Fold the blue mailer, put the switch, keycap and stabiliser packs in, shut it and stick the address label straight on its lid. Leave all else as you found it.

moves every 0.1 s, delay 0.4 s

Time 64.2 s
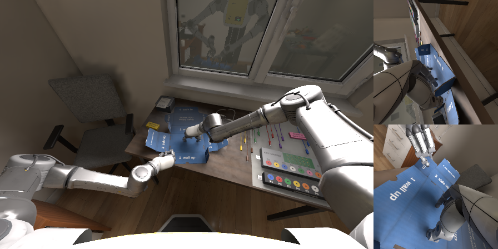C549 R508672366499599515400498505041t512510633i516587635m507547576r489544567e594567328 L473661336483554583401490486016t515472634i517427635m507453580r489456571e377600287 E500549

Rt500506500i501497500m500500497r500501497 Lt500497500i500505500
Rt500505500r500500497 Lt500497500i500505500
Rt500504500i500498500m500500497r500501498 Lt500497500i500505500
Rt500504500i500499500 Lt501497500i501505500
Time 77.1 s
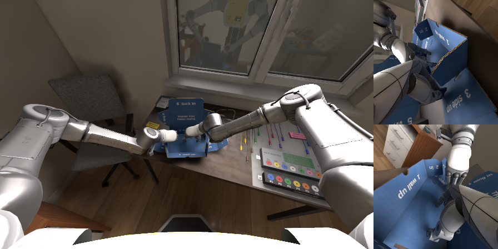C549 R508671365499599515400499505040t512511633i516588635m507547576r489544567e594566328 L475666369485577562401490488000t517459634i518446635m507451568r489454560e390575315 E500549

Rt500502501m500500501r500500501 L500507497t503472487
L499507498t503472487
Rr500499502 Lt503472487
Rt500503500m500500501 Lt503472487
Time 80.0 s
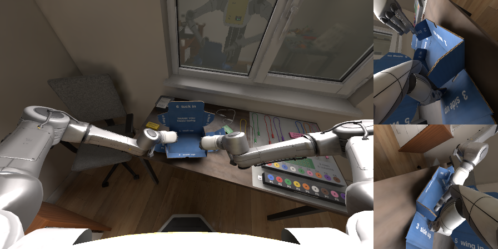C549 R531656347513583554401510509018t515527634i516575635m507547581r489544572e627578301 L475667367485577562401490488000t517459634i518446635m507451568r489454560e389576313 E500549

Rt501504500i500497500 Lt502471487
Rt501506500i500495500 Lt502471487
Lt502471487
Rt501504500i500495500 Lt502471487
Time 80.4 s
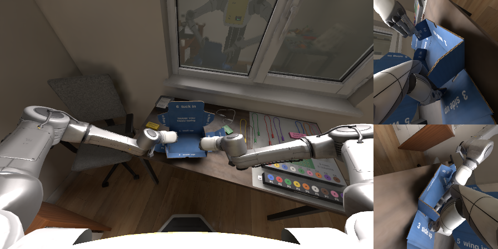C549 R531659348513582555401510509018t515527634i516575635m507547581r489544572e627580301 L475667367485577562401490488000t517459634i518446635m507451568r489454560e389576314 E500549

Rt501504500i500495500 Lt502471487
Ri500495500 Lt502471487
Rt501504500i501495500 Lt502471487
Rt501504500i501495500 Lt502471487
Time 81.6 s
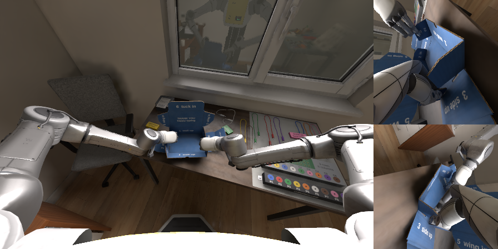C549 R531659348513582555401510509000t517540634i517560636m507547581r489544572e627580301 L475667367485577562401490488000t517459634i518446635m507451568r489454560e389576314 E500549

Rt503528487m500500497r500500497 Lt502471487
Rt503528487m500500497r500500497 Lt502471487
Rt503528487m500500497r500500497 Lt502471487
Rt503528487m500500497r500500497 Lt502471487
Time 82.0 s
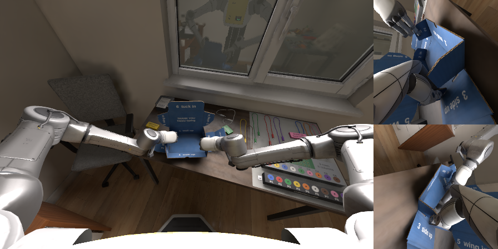C549 R531659348513582555401510509000t517541634i518557636m507548580r489544571e627580301 L475667367485577562401490488000t517459634i518446635m507451568r489454560e389576314 E500549

Rt503528487m500500497r500501497 Lt502471487
R500500502496500500500t503528487m500500497r500501497 Lt502471487
R499502507489501501500t503528487m500500497r500501497 Lt502471487
R497503512484502501500t503528487m500500497 Lt502471487
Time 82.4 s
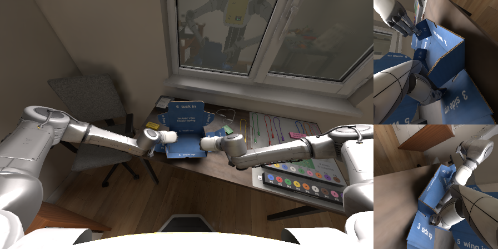C549 R531659348513582555401510509000t517543634i518556635m507548575r489544566e627580301 L475667367485577562401490488000t517459634i518446635m507451568r489454560e389576314 E500549

R497504513482502501500t503528487m500501497r500501498 Lt502471487
R497505512481502501500t503529487 Lt502471487
R499506512481502502500t503529487r500502499 Lt502472487
R499507511482502502500t503529487 Lt502471487
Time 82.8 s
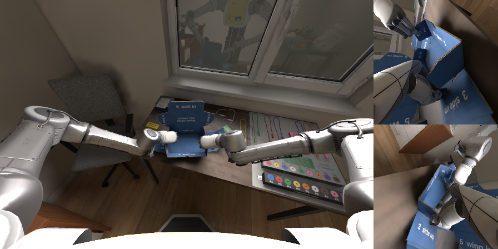C549 R530659350512587547401509509000t517542634i518556635m507548570r489545562e626577304 L475667368485577562401490488000t517459634i518446635m507451568r489454560e389576314 E500549

R499509510483502501500t503529487 Lt502471487
R500509510488502500500t503528487 Lt502471487
R501510508494501500500t503528487 Lt502471487
R501510506t503528487 Lt502471487
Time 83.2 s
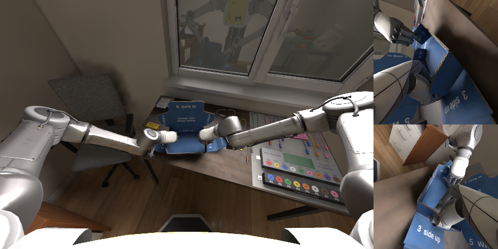C549 R529660354512596526401510509000t517542634i518555635m507549568r489546560e618563315 L475667368485577562401490488000t517459634i518446635m507451568r489454560e389576314 E500549

R501511505t503528487 Lt502471487
R501510503t503529487 Lt502471487
R500507501t503529487i505475487 Lt502471487
Rt503529487 Lt502471487
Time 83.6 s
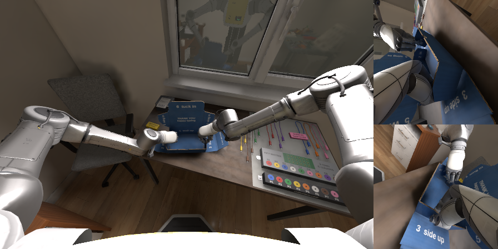C549 R529663358510599509401509509000t517542634i518555635m507549568r489547560e606550324 L475667367485577562401490488000t517459634i518446635m507451568r489454560e390576314 E500549

Rt504529487 Lt502471487
Rt504529487 Lt502471487
Rt504529487 L499503498502500498500t502471487
Rt504529487 L499503497506499494500t502471487
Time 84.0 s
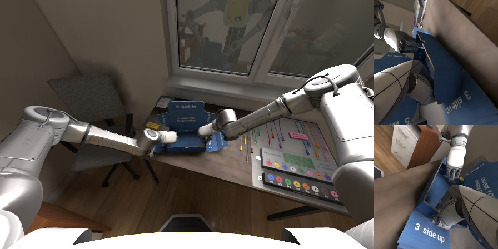C549 R529665360510599509401510509000t517542634i518555635m507549568r489547560e603551325 L475667367485577562401490488000t517459634i518446635m507451568r489454560e389576314 E500549

Rt504529487 L498503496510498491500t502472487
Rt504529486 L497504495512499490500t502472487
Rt504529486 L497504495512499490500t502472487
Rt504529486 L497504495513499490500t502472487
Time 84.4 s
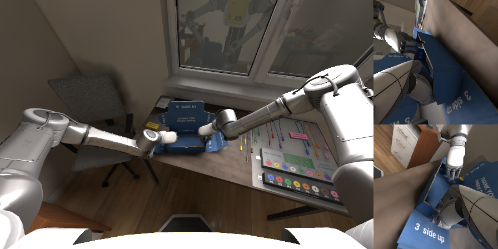C549 R529665360510599509401510509000t517542634i518555635m507549568r489547560e603551325 L475667367486576563401492488000t517459634i518446635m507451568r489454560e388577312 E500549

Rt504529487 L497505495511499492500t502472487
Rt504529487 Lt502472487
Rt504529487 Lt502472488
Rt504529486 L501502499502500499500t502472488
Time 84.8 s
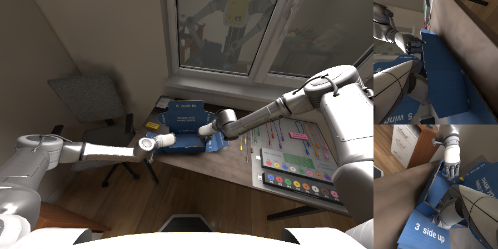C549 R529666360510599509401510509000t517542634i518555635m507549568r489547560e603551325 L475667367495566575401508485000t517459634i518446635m507451568r489454560e382592299 E500549

Rt504529486 Lt502472488
Rt504529486 Lt502472487
Rt504529487 Lt502472487
Rt502515495i502487495 Lt502472487
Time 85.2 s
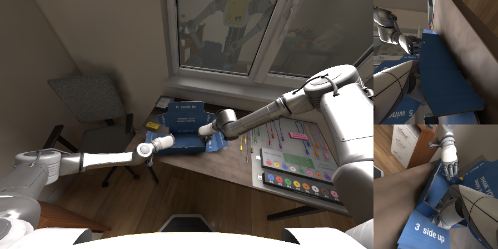C549 R529665360510599509401510509000t517542634i518555635m507549568r489547560e603551325 L474667367497561579402514486000t517459634i518446635m507451568r489454560e381601290 E500549

Rt500500501i500499500 Lt502472487
Rt500499500i500501500 Lt502472487
Lt502472487
Rt500500499i500501500 Lt502472488
Lt502472488
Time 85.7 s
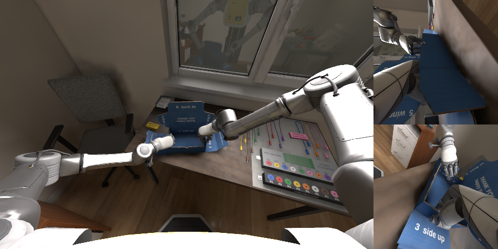C549 R529665360510599509401510509000t517542634i518555635m507549568r489547560e603551325 L474667366498561579402515486000t517459634i518446635m507451568r489454560e381602290 E500549

Rt499496499i499505499m500500501 Lt502472488
Rt499492500i499510500m500500502r500498505 Lt502472487
Rt499491500i499513500m500498507 Lt502472487
Ri499510501m500499504r500499506 Lt502472487
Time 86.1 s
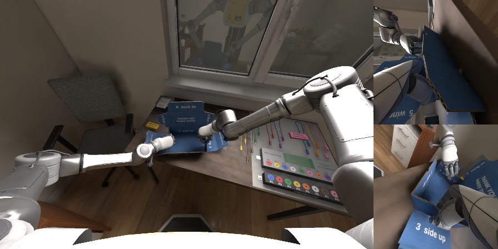C549 R529666360511599509401510509000t517539634i518557635m507549568r489547560e603552325 L474667366498560580402515486000t517459634i518446635m507451568r489454560e381602289 E500549

Rm500499507r500499506 Lt502472487
Rm500500506r500499505 Lt502472487
Rr500499504 Lt502472488
Rr500499502 Lt502472488
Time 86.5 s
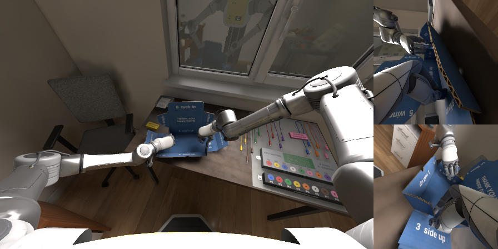C549 R529666360511599509401510509007t516533634i517565635m507548571r489545564e603552325 L474667366497560580402515486000t517459634i518446635m507451568r489454560e381602289 E500549

R500491499m499500501 Lt502472487
R500476499 Lt502472487
R501465499m500500501 Lt502472487
R502462498501500501500m500500501 Lt501472487
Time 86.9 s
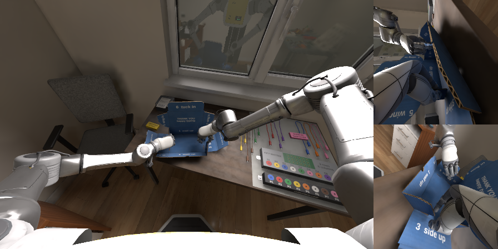C549 R529666360511599509401510509012t515530634i517571635m507547579r489544570e603552325 L474667366497560580402515486000t517459634i518446635m507451568r489454560e381602289 E500549

R508469499502500504500 Lt501472487
R518478500504499509500 Lt501472488
R528487500507498513500 Lt501472488
R534492500509497516500 Lt501472488
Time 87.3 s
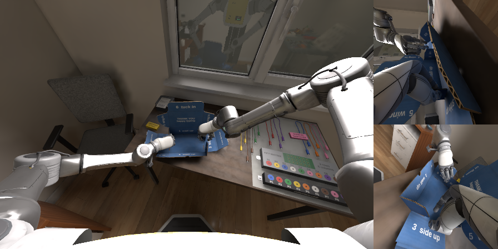C549 R529658360510599509401510509012t515530634i517571635m507547580r489543571e604544325 L474667366497560580402515486000t517459634i518446635m507451568r489454560e381602289 E500549

R537495501510497517500 Lt501472487
R537496501510497518500 Lt501472487
R536497501510497518500 Lt501472487
R536497502510497517500 Lt501472487
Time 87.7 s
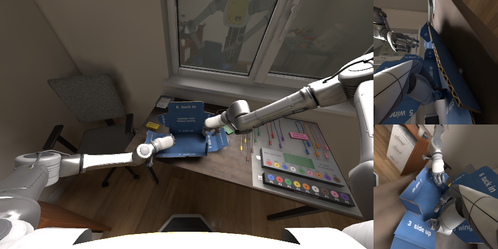C549 R536648361499599516400498508012t515530634i517571635m507547580r489543571e616539317 L474667366498560580402515486000t517459634i518446635m507451568r489454560e381602289 E500549

R529498501507498513500 Lt501472487
R515499500504499507500 Lt501472487
Lt501472488
Lt501472488
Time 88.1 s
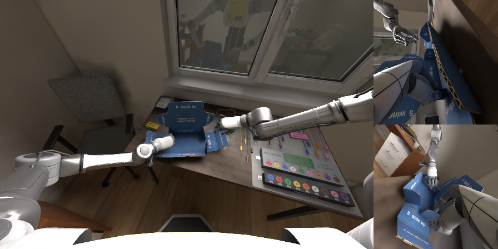C549 R548646362477593527403476502012t515530634i517571635m507547580r489543571e630543305 L474667366497560580402515486000t517459634i518446635m507451568r489454560e380602289 E500549

Lt501472487
Lt501472487
Lt501472487
R499499498 Lt501472487
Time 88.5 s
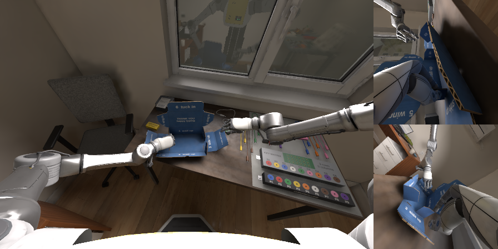C549 R556644363462586535408461497012t515530634i517571635m507547580r489543571e633546301 L474667366497560580402515486000t517459634i518446635m507451568r489454560e380602289 E500549

Lt501472487
Lt501472488
Lt501472488
Lt501472487
R496500499499500499500t500498500i500503500 Lt501472487
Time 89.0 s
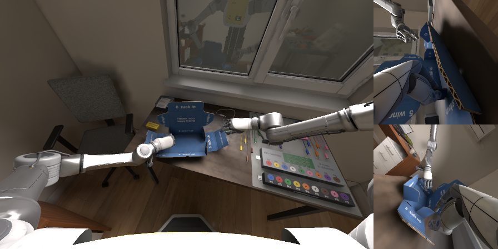C549 R556644363462586535408461497012t515530634i517571635m507547580r489543571e633546301 L474667366497560580402515486000t517459634i518446635m507451568r489454560e380602289 E500549

R477500500497500495500t499495500i499506500 Lt501472487
R455499501495500490500t499491500i500509500 Lt501472487
R443499501494500488500t498490500i499511500 Lt501472487
R442499501493501487500t498489500i500511500 Lt501472488
R444499500493501487500t499490500i500510500 Lt501472488
R445499500494501487500i500506500 Lt501472488
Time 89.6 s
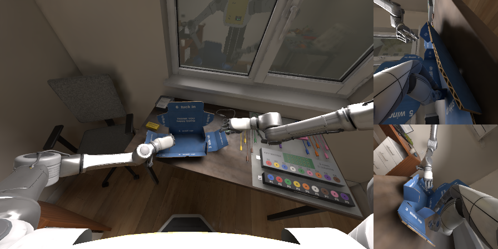C549 R553645363465588533407463498016t515528634i517573635m507547580r489543571e632546303 L474667366497560580402515486000t517459634i518446635m507451568r489454560e380602289 E500549

R447501501494501488500 Lt501472487
R452506501494501489500 Lt501472487
R463515501496500492500 Lt501472487
R476525499498500495500 Lt501472487
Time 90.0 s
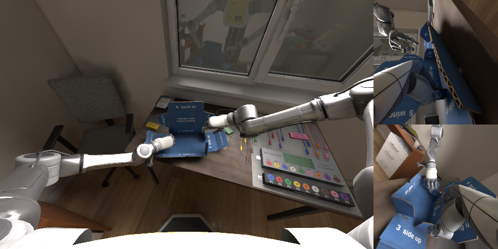C549 R530645363482595524402481501035t513515634i516587636m507547580r489543571e621547314 L474667366497560580402515486000t517459634i518446635m507451568r489454560e381602289 E500549

R490535499499500498500 Lt501472488
R498540499 Lt501472488
R501538499 Lt501472488
R500533498 Lt501472487
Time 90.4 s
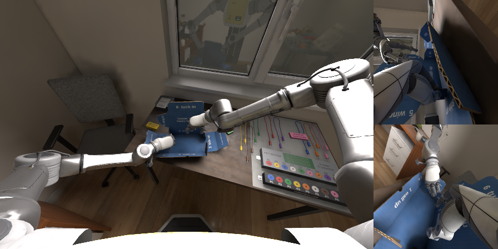C549 R511649363497599516400497503040t512512634i516590636m507547580r489543571e602547326 L474667366497560580402515486000t517459634i518446635m507451568r489454560e381602289 E500549

R500528499 Lt501472487
R500523499 Lt501472487
R501512499 Lt501472487
R503510499 Lt501472487
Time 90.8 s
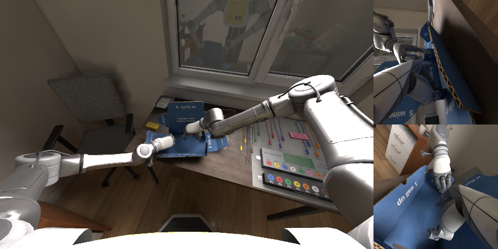C549 R508663363499599514400499503040t512512634i516590636m507547580r489543571e596560327 L474667366498560580402515486000t517459634i518446635m507451568r489454560e381602289 E500549

Rt500502500 Lt501472487
Ri500502500 Lt501472488
Rt500502501 Lt500478492i504522490
R502510499t500503501 Lt500492497i501508497
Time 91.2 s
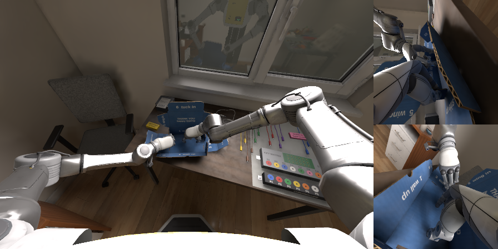C549 R508672364499599515400498503041t512511634i516588635m507547580r489543571e595567327 L474667367497560580402515486000t517459634i518446635m507451568r489454560e381603290 E500549

Lt500500499i500499500
Lt500501500
Ri501498500m500500499
Rt500507500i501493500m500500497r500500497 Lt500501500i499500500
Rt500507500m500500496 Lt500502499i500498500
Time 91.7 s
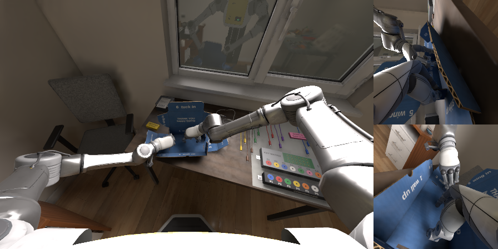C549 R508672364499599515400499503041t512511634i516589635m507547580r489543571e595567328 L474667367497560580402515486000t517459634i518446635m507451568r489454560e381603290 E500549

Rt500507500r500500497 Lt499506500i499491500m500501505r500502504
Rt500507500m500500497r500500497 Lt499509500i498485501m500503506r500503507
Rt500507500m500500497r500500497 Lt498511500i498486500m500500506r500503507
Rt500507500i500495500m500500497r500500497 Lt498511500i499488500m500500503r500501506
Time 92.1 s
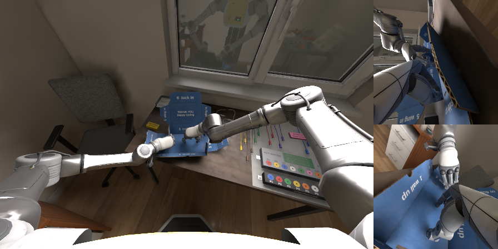C549 R508672364500599515400499503041t512510634i516588635m507547579r489543571e595567328 L474668367497560580402515486000t517461634i518445635m507452568r489454560e381603290 E500549

Rt500506500m500500497r500501497 Lt498511500i500490499m500500502r500500504
Rt500506500m500500497 Lt498510500i500489500m499500502r500500503
Rt500506500i501496500m500501498r500501499 Lt499506500m499500502r500500502
Rt500505500r500501500 Lt500502500m500500505
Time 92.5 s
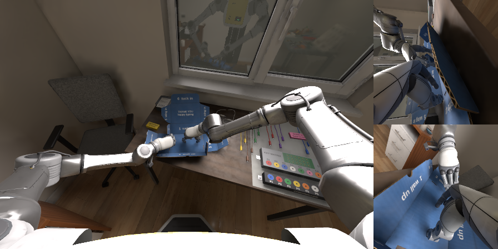C549 R508672364499599515400499503041t512510634i516588635m507547575r489543566e595567327 L474668367497560580402515486011t515470634i516431636m507453574r489457566e381603290 E500549

Rt500505500m500500501 Lt500499500i500499500m500500504
Rt500505500i501497500r500500501 Lt500498500
Rt500505500
Rm500500501r500500501 L501497499
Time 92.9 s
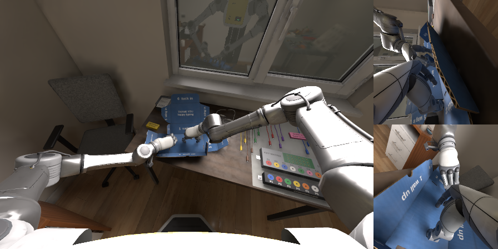C549 R508672364499599515400499503041t512510634i516588635m507547571r489544563e595567327 L474668367497560580402515486030t513482634i516419635m506453576r489457571e381603290 E500549

Rt500504501i500498501m500500502r500500501 L501485494500498498500
L501472489500495495500e490487501
Rr500499501 L501465486499494494500
Rt500505500i500497500 L500466485499494493500
